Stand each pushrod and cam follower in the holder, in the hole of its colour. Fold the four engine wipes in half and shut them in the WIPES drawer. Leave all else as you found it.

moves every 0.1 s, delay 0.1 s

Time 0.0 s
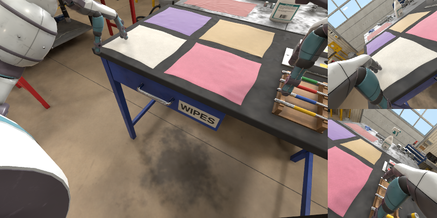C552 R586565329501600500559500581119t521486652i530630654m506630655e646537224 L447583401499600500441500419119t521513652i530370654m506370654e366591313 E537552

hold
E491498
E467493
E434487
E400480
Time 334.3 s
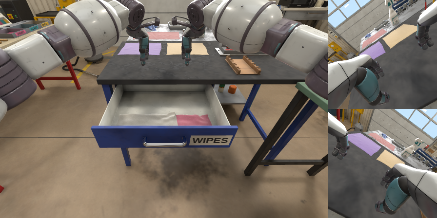C540 R529577442499600498499502600056t521520653i530596654m506596655e596536322 L475577442500600498500498400055t521480653i530404655m506404654e412542322 E500540

R500501520 L500500519
R499501510 L501499510
R499500504 L500499504
L500500501
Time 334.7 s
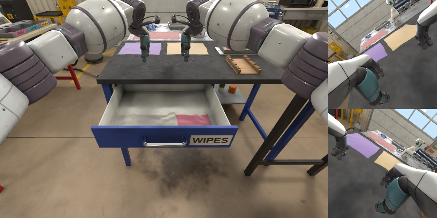C540 R529578451499600499499501600056t521520653i530596654m506596655e586536325 L475578451500600499500499400055t521480653i530404655m506404654e422540325 E500540

hold
hold
hold
B505498500
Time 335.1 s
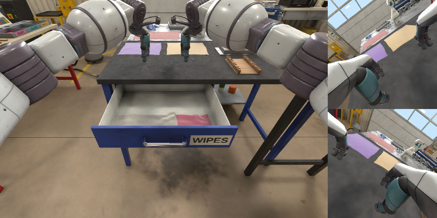C540 R529578452500600499499501600056t521520653i530596654m506596655e585536325 L475578452500600500500500400055t521480653i530404655m506404654e422541325 E500540

B514493500
B523488500
B532483500
B541480500
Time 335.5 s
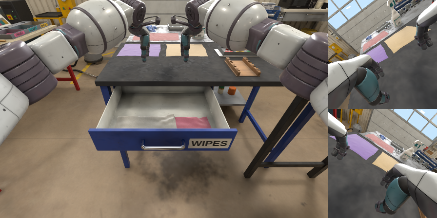C540 R529577452500600500499500600056t521520653i530596654m506596655e586536326 L475577452500600500500500400055t521480653i530404655m506404654e422541326 E500540

B548476500
B553474501
B556472501
B558470500
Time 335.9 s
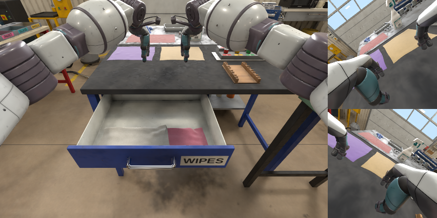C540 R529577452500600500499500600056t521520653i530596654m506596655e586536325 L475578452500600500500500400055t521480653i530404655m506404654e422541325 E500540

B559470500
B559471501
B556472500
B552474500
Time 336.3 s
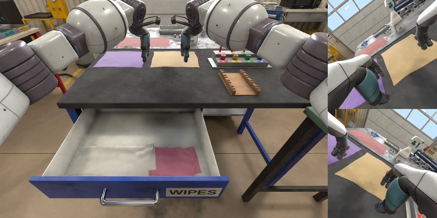C540 R529578451499600499499501600056t521520653i530596654m506596655e587536328 L475578452500600500500500400055t521480653i530404655m506404654e423541328 E500540

B546477500
B540480501
B532484500
B523488500
